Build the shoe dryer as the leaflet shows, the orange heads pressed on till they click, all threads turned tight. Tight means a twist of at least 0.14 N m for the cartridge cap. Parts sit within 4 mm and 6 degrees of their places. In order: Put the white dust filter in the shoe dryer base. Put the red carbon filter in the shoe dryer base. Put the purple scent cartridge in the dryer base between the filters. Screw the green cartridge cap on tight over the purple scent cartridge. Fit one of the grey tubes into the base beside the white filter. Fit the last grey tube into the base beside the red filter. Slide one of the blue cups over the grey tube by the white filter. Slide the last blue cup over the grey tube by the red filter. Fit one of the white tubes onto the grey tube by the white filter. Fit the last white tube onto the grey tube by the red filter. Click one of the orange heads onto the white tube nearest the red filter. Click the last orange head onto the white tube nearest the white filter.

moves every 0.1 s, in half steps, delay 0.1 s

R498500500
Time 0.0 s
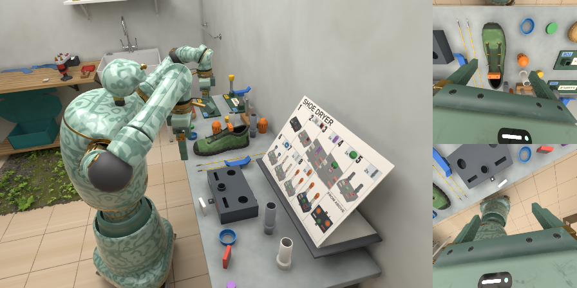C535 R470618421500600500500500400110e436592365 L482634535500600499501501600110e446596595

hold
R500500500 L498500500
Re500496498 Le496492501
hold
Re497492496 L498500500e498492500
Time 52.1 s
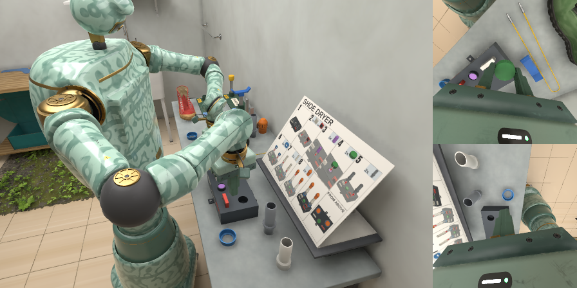C535 R504634385500600500410500456000e461576329 L493659463499600500561501579041e489594535

L513502395500508498500
L512514401498508500500
R500500500 L509528412498506500500
L506538442
L503542473498502498500
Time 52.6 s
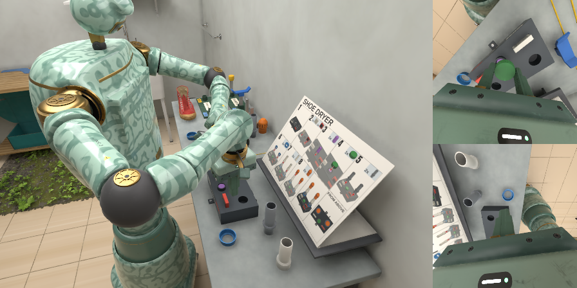C535 R505634385500600500410500456000e461576329 L496664439499600500565500576041e493598510

L500536492
L500524500
L500512502
hold
hold
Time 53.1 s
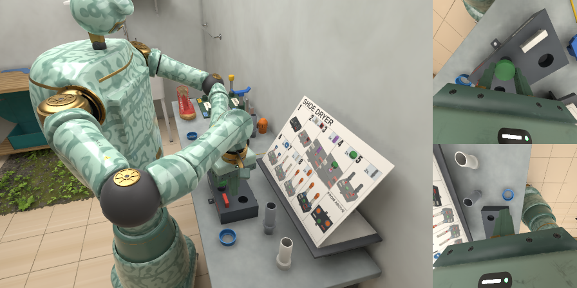C535 R505634385500600500410500456000e461576329 L496670437500600499566501575041e491602509

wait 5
L498498500
hold
L498500500
hold
hold
L498508502502500500500
L499518504
L498518502
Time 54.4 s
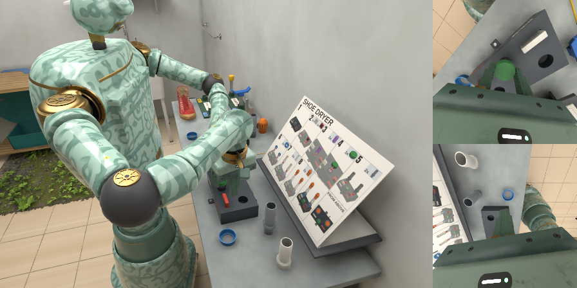C535 R505634385500600500410500456000e461576329 L495671438500600500566500575041e491603509

L500514500
L500512500
L500510500
L498510500
hold
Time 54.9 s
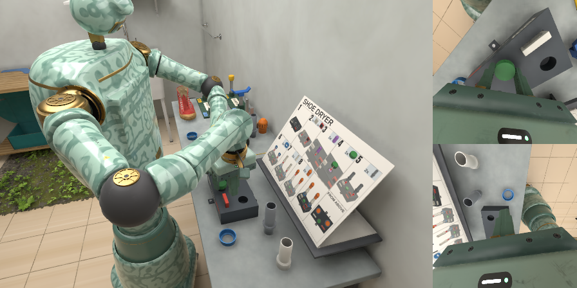C535 R504634385500600500410500456000e461576329 L496674438500600500566500575041e490605508

hold
L500502502501502504500
L501498504
hold
L500500500500500502500
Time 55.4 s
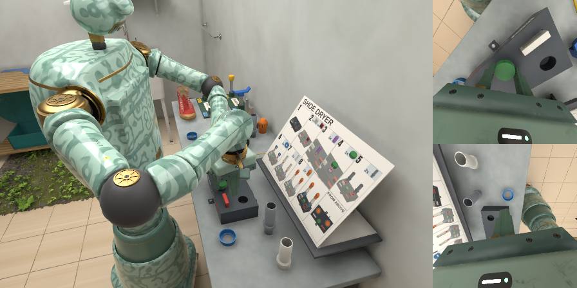C535 R505634385500600501410500456000e461576329 L496674438499600501566500575041e490604508

L500504500
L500508500
L500510500
hold
hold
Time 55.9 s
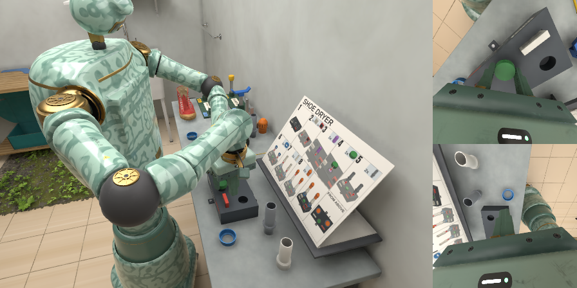C535 R504634385500600500410500456000e461576329 L496674438498600500566501575041e490604508

L500504500502498498500
L500498498
hold
L500500498
L500506500
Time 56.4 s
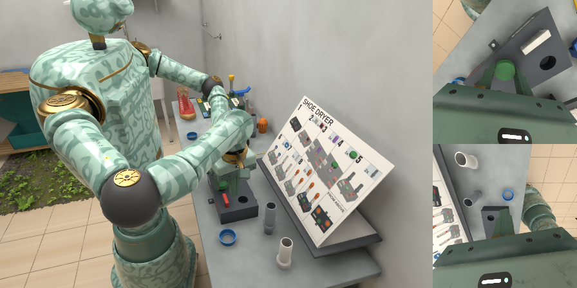C535 R505634385500600500410500456000e461576329 L496674438499600501566500575041e490604508

L500508500
hold
L500502500
hold
hold
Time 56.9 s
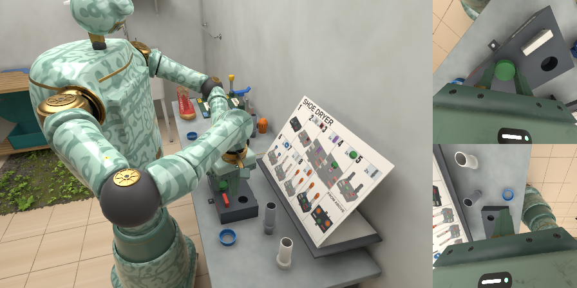C535 R505634385500600500410500456000e461576329 L496675438499600501566500575041e490605508

L500502500
L500506500500504500500
L500504500500526500500
L500502500500550500500
L500502500500574500500
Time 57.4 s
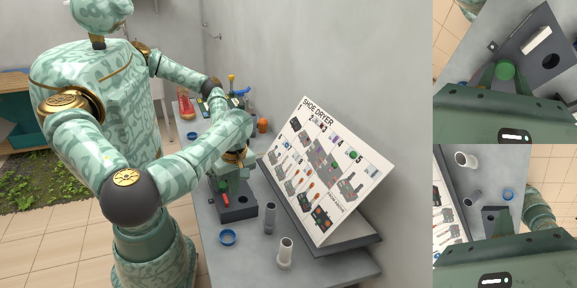C535 R504634385500600500410500456000e461576329 L496676438499600501579500562041e490606508

L500502500500592500500
L500502502498600500500
L500502502498600502500
L500502502500600502500e494510501
L500502500500600502500
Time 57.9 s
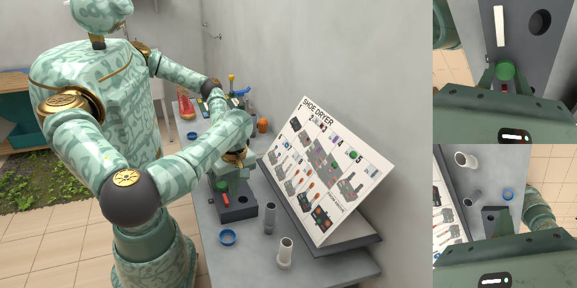C535 R504634385500600500410500456000e461576329 L496676438500600501599500486041e489606508

L500502500500600502500
L500502502500600502500
L500502502501600504500
L500502502501600504500
L500500502502600502500
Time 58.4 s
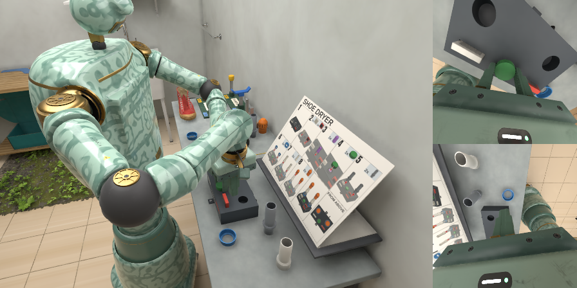C535 R504634385500600500410500456000e461576329 L496676438500600500546500411041e489608508

L500500502502600502500
L500500500502600502500
L502500500502600502500
L502500500502600502500
L502500500502600500500
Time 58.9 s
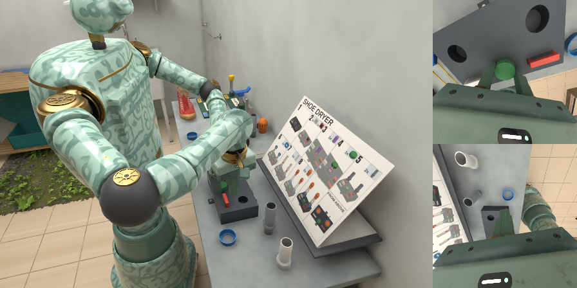C535 R504634385500600500410500456000e461576329 L496676438499600500456500410041e488608508

L502500500500600500500
L500500500500600500500
L500500500500600500500e496508499
L500500500500596500500
L500500500500582500500
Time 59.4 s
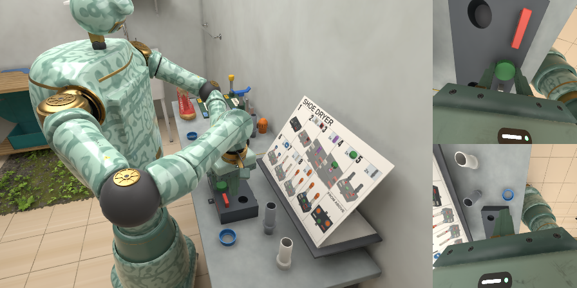C535 R505634385500600500410500456000e461576329 L496676438500600500402500483041e488609508

L500500500500566502500
L500500500500538502500
hold
hold
L500500500500496502511
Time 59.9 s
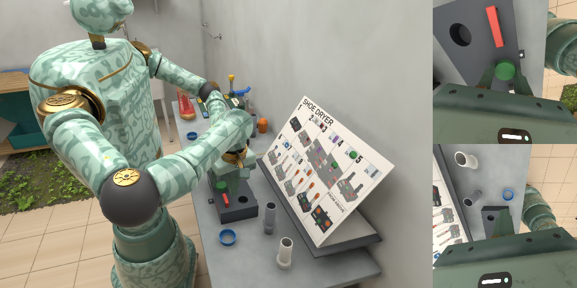C535 R505634385500600500410500456000e461576329 L496677438500600501403500522041e487610508

L500500500500490500500
L500500500500470500500
L500500500500448500500
L500498500500424500500
L498498500502402500500
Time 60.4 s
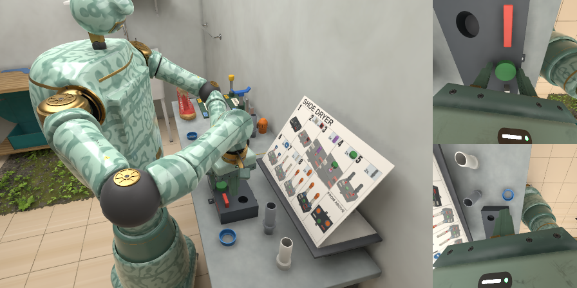C535 R505634385500600500410500456000e461576329 L496677438500600500401500484052e488610508

L498500500502392500500
L498500500500392500500
L498498500500392498500
L500498500502392498500
L500500500500392500500
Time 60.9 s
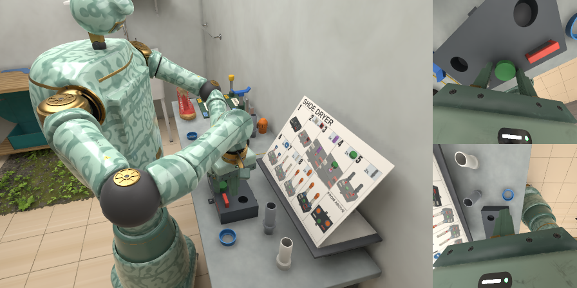C535 R505634385500600500410500456000e461576329 L496676438500600501462501408052e488608508

L498500500500392500500
L498500500500390498500
L498500500502392498500
L500498500502392500500
L500498500500392500500
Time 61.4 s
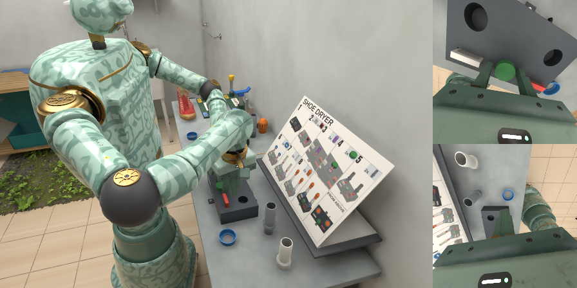C535 R505634385500600500410500456000e461576329 L496677438499600501559501419052e489608508

L500500500500392498500
L500500500502392498500
L498498500500392500500
L498498500500392500500
L500500500500390500500
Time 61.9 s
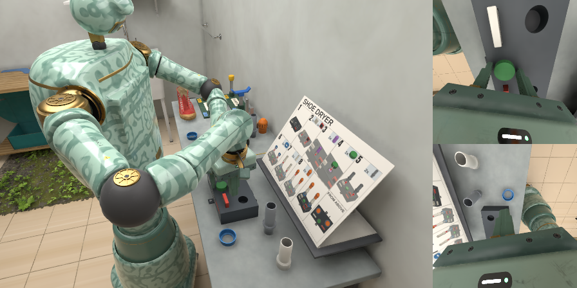C535 R505634385500600500410500456000e461576329 L496677438499600501600501508052e489607508

L500500500502390498500
L498498500502392498500
L498498500500392498500
L500500500500392500500
L500500500500392500500
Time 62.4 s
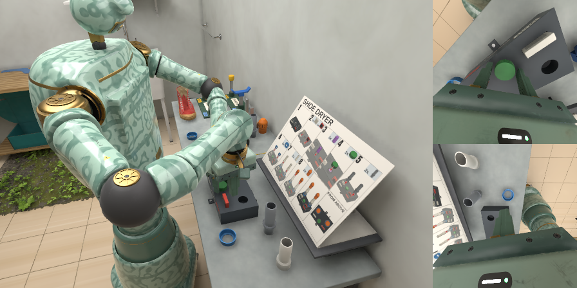C535 R505634385500600500410500456000e461576329 L496677438500600501553499585052e490606508

L500498500500392498500
L500498500500394498496
L498500500500408500500
L498500500500430500487
L500498500500458500500
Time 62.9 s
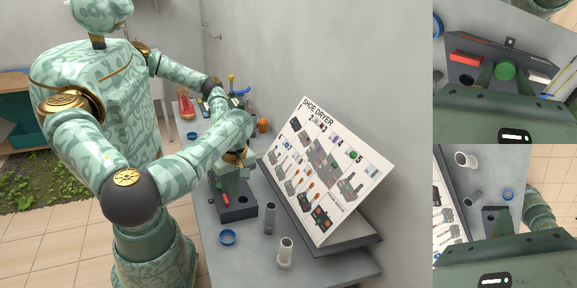C535 R505634385500600500410500456000e461576329 L496677438499600501464499593041e490605507

L500498500500482500500
hold
L500498500500498500493
hold
hold
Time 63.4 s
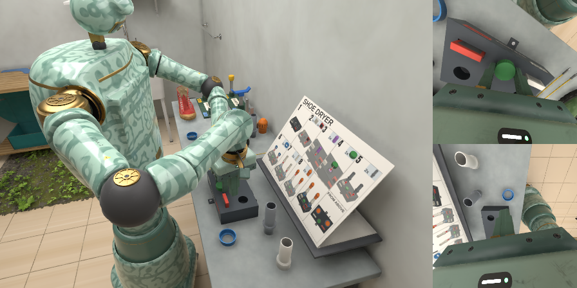C535 R505634385500600500410500456000e461576329 L496677438499600501451499587040e490604507

L500498500500528500500
L500500500500558500500
L500500500500580500500
L500500500500596500500e496510503
L500500500500604500500
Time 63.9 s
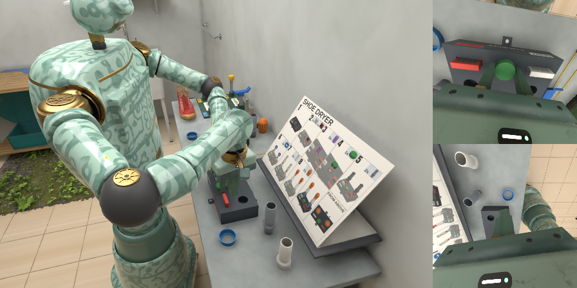C535 R505634385500600500410500456000e461576329 L496677438500600501506499600040e490606508

L500500500500606502500
L500500500500608502500
L500500500500606502500
L500500502500606502500
L500500502498606502500
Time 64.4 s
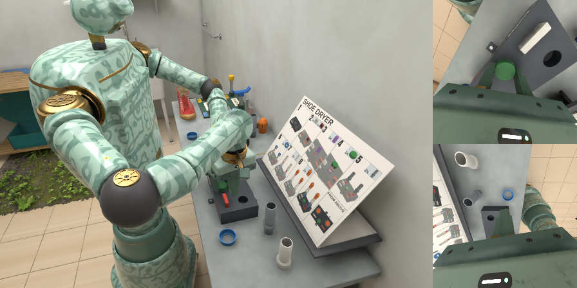C535 R504634385500600500410500456000e461576329 L496677438500600501582500557040e489607507

L500500502498606502500
L500500502498604502500
L500500502500606502500
L500500502501606504500
L500500502501604504500
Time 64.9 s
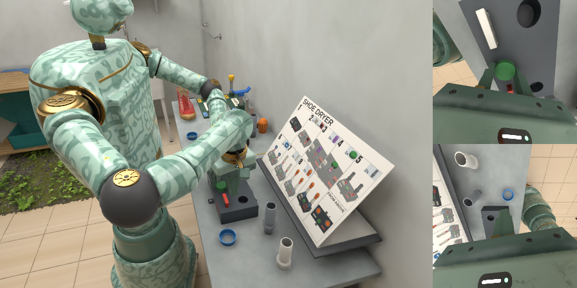C535 R504634385500600500410500456000e461576329 L496677438501600501592500462040e489607508

L500500502501606504500
L500500502501606504500
L502500502501606504500
L502500502502606502500
L502500502502604502500
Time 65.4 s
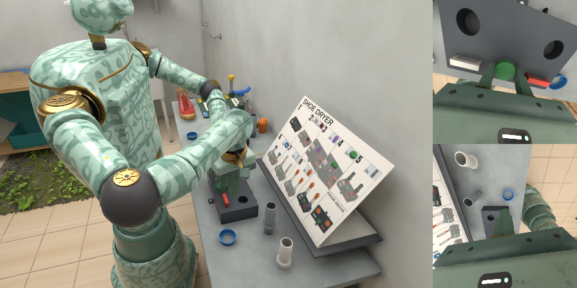C535 R504634385500600500410500456000e461576329 L496677438499600500518500402040e488608508

L502500502502606502500e495506497
L502500502502606500500
L502500500500606500500
L502500500500602500500
L502500500500588500500
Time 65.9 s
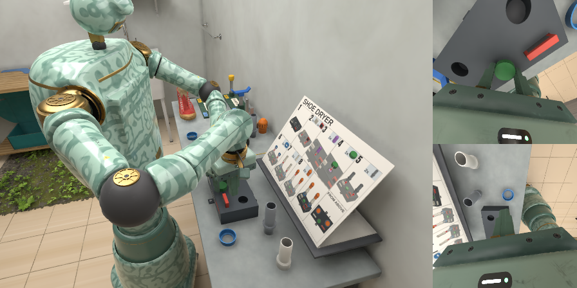C535 R504634385500600500410500456000e461576329 L496677438499600500421500438040e488609508

L502498500500572500500
L502498500500556500500
L502498500500546500500
L502498500500536500500
L502498500500528500500
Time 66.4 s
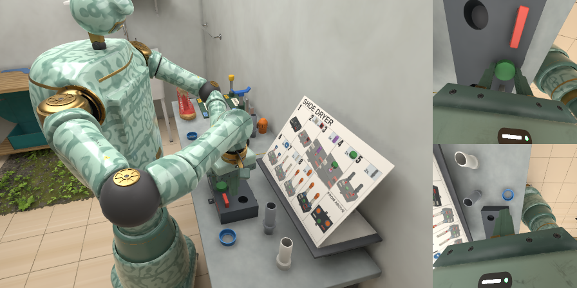C535 R504634385500600500410500456000e461576329 L496677438499600501401499486040e488610508

L502498500500516500500
hold
hold
L500498500500506500500
L500498500500512500500
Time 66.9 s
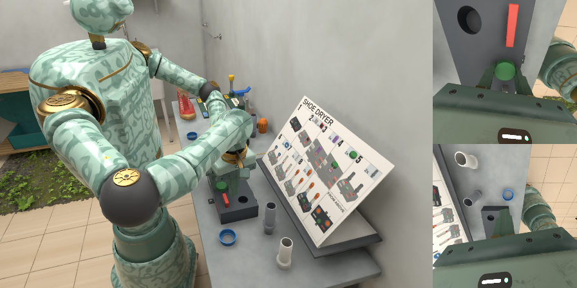C535 R504634385500600500410500456000e461576329 L496677438500600501400500493040e488610508

L500498500500514502500
L500498500500514502500
hold
hold
R520510508500494500511 L500498500500502502512
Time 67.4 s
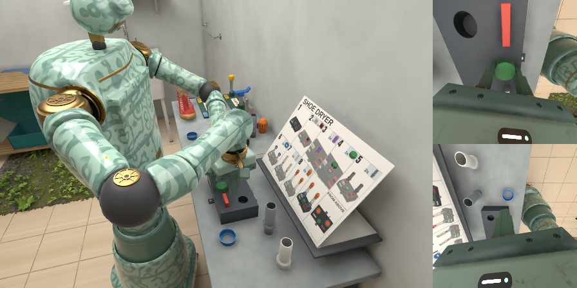C535 R505634385500600500410500456000e461576329 L496677438500600501400500503040e488610508

R542522518500490500530 L502494502
R561532526500486500500 L507474513
R572538532500482498520 L510456529500496500500
R577540535500480498500 L515458544498482498500
R576542533500480498515 L521470555498470498500
